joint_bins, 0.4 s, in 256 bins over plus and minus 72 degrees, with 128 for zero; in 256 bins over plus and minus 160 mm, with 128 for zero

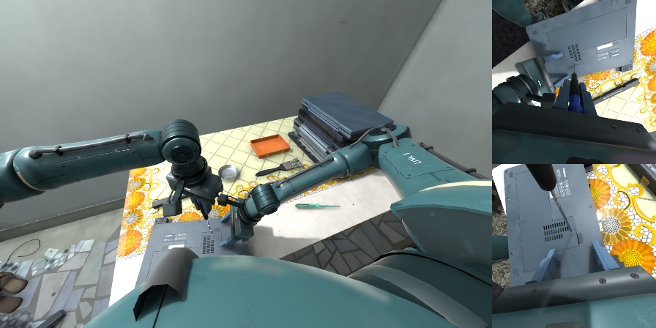R joints 71 43 -113 119 47 -33 17, 342 -41 39, 15 56 -82, 97 -25 1, 66. L joints 85 17 -89 109 86 -91 -130, 357 -3 190, 0 0 -100, 67 74 0, 17. Torso joints 383. Base. Head -20 45. Camera 105 -28 573, 67 -24 -71, -34 -94 0

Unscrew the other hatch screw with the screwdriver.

128 128 128 128 128 128 128 152 125 129 131 129 126 125 219 0 128 128 128 128 128 128
